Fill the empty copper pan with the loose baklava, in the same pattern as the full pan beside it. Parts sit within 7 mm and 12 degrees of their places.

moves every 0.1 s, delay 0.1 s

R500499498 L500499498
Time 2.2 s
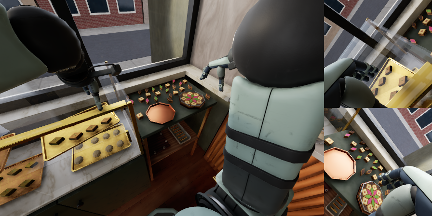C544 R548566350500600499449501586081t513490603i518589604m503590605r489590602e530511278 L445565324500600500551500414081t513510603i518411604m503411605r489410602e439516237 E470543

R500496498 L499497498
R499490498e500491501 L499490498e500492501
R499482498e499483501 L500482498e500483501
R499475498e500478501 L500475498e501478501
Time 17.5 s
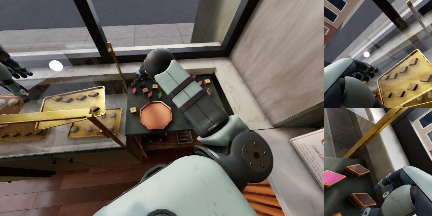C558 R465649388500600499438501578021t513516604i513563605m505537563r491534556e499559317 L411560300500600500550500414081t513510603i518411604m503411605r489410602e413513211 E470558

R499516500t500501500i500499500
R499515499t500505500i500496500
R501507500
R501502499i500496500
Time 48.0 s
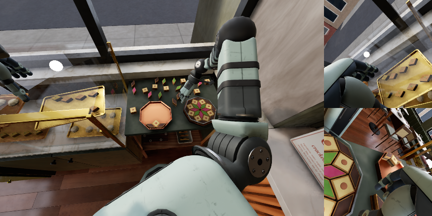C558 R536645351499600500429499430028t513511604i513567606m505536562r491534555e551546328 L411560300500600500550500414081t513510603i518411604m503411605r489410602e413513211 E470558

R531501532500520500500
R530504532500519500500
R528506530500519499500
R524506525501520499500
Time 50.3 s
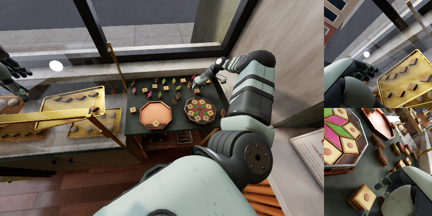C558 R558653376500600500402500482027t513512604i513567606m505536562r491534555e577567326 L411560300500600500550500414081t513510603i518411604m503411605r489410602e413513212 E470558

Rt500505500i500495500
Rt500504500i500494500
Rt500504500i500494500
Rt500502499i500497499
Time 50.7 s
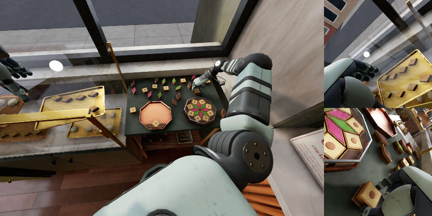C558 R558655376500600500402500482019t513517605i513562606m505536562r491534555e576569326 L411560300500600500550500414081t513510603i518411604m503411605r489410602e413513211 E470558

R500498498t500504499i500496499m500500498r500500499
R500495498t500506499i501494499m500500497r500500498
R499490498
R497483497m500500497r500500498
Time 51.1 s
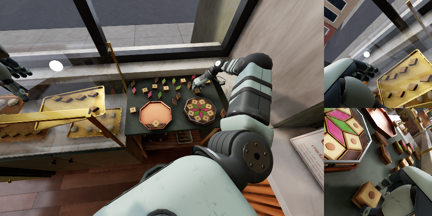C558 R558655376500600500402500482018t513517604i513561605m506536561r491534554e577568326 L411560300500600500550500414081t513510603i518411604m503411605r489410602e413513211 E470558

R494478494
R488479488
R482482482499501500500
R475486475m500500499r500500499
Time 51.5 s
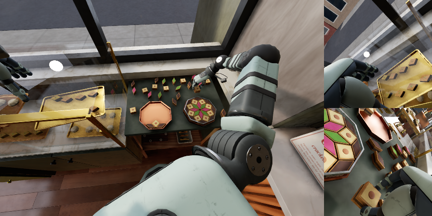C558 R555647374500600500402500482018t513518604i513560606m506537558r491534552e575559325 L411560300500600500550500414081t513510603i518411604m503411605r489410602e412513211 E470558

R469490469500502500500
R465494464e476466494
R464496463500502499500e477471494
R463498462
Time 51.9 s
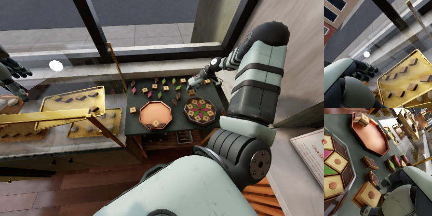C558 R543643362500600500401500485018t513518604i513560606m506537557r491534551e567545323 L411560300500600500550500414081t513510603i518411604m503411605r489410602e413513211 E470558

R463499462500501500500
R462500462500502501500
R462499464500502501500
R462499463
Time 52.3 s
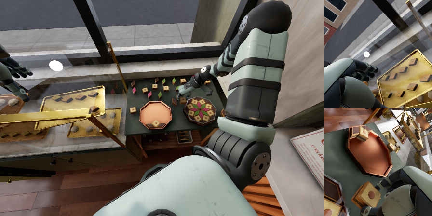C558 R528643347500600500401500488018t513518604i513560606m506537557r491534551e557535321 L411560300500600500550500414081t513510603i518411604m503411605r489410602e413513212 E470558

R463499463500501500500
R464500464500502500500
R466502466500502500500
R472504471500502500500
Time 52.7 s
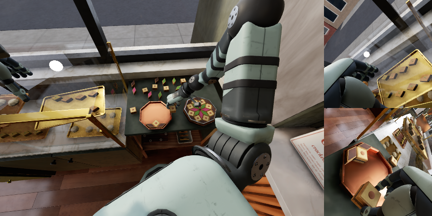C558 R513643332500600500400500491018t513518604i513560606m506537557r491534551e547531319 L411560300500600500550500414081t513510603i518411604m503411605r489410602e413513212 E470558

R478506478500502500500
R485506485
R491504491500501501500
R497502495
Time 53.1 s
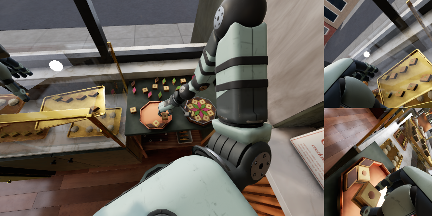C558 R503645322501600500400501493018t513518604i513560606m506537557r491534551e540531320 L411560300500600500550500414081t513510603i518411604m503411605r489410602e413513212 E470558

hold
hold
R500499499
hold
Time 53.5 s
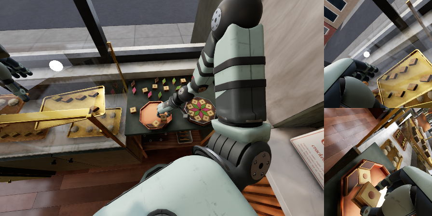C558 R502646321500600500400500494018t513518604i513560606m506537557r491534551e539532320 L411560300500600500550500414081t513510603i518411604m503411605r489410602e413513212 E470558

hold
R501499500
R501500500t502505499i500495499
hold
hold
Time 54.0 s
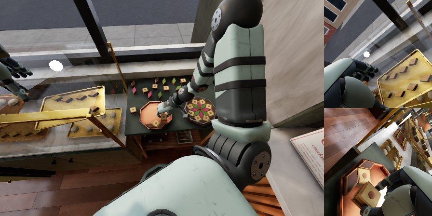C558 R502646322500600500400500494018t513518604i513560606m506537557r491534551e540532320 L411560300500600500550500414081t513510603i518411604m503411605r489410602e413513212 E470558

hold
R500502500496501500500
R500505500493501501500t499505499
R501508500
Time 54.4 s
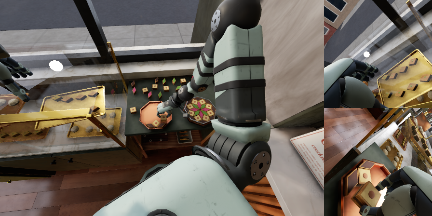C558 R502647322500600496400499495018t514518604i512560606m506537557r491534551e540533321 L411560300500600500550500414081t513510603i518411604m503411605r489410602e413513212 E470558

R501510499
R501510499
R501510499
R501509498
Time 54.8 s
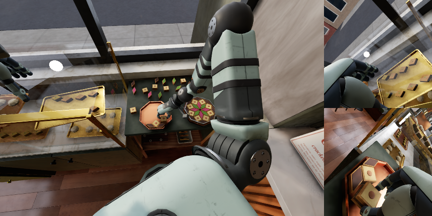C558 R502651321499600494400498495018t513518604i512560606m506537557r491534551e540537323 L411560300500600500550500414081t513510603i518411604m503411605r489410602e413513212 E470558

R500507497
R500504497
Rt500504500i500496500
R501500498t500501500i500499500
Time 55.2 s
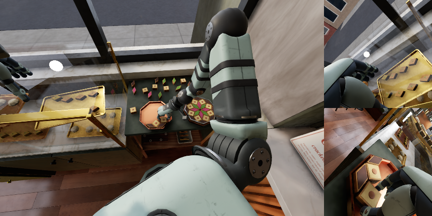C558 R502654321499600494400499495018t513518604i512560606m506536557r491534551e540540325 L411560300500600500550500414081t513510603i518411604m503411605r489410602e413513212 E470558

Rt500499500i500501500
hold
Rt500499500i500501500
Rt500499500i500501500
Rt500497500i500503500
Rt500496500i500503500
Rt500498500i500503500m500500502r500500501
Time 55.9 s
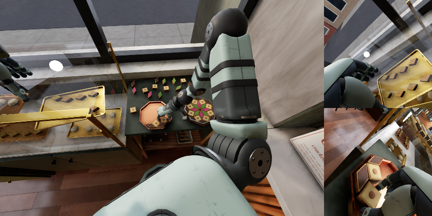C558 R502654321499600494400499495021t513516604i512563606m506536557r491534551e540540325 L411560300500600500550500414081t513510603i518411604m503411605r489410602e413513212 E470558

Rm500500503r500500503
Rm500500504
Rr500500503
Rm500500502
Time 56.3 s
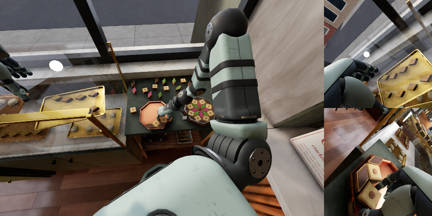C558 R502654321499600494400499495025t513513604i512566606m506536560r491534554e540540325 L411560300500600500550500414081t513510603i518411604m503411605r489410602e413513212 E470558

hold
hold
R500491499
R500483500t500502500i501497499m500500501
R504480505499502500500t500503500i501495499
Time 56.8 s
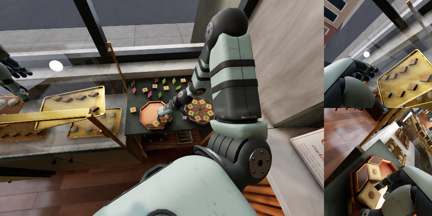C558 R502653321499600494400498495025t513513604i512566606m506536562r491534555e540539325 L411560300500600500550500414081t513510603i518411604m503411605r489410602e413513212 E470558

R508482511497505500500t500505499i501494499m500500498r500500498
R514486521496509500500t500501500i499500500m499500500r500499500
R519491530494512500500t500504500i500497500m500500499r500500499
R523496538493514500500t500499501i500502501m500500501r500500501
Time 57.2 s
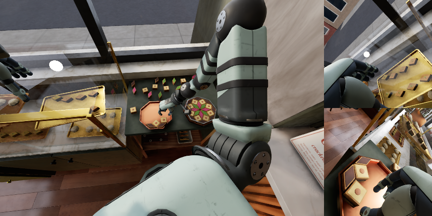C558 R505646326498600491400499502019t513517604i513561605m505536561r491534554e544533321 L411560300500600500550500414081t513510603i518411604m503411605r489410602e413513212 E470558

R525499541492515501500
R526500542492516501500i500502500
R525502541493516502500
R525504540493516502500
